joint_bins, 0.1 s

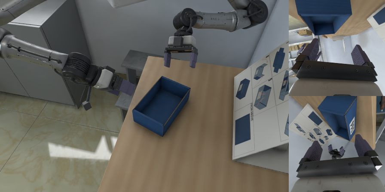R joints 33 79 -65 130 82 -26 -82, 369 -245 168, 33 69 -64, -73 -24 -64, 94. L joints 45 31 -88 138 1 -78 42, 349 0 169, 63 -47 -62, 74 60 30, 94. Torso joints 426. Camera 869 -386 733, -59 26 -76, 44 90 -4

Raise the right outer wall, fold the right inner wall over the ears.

done
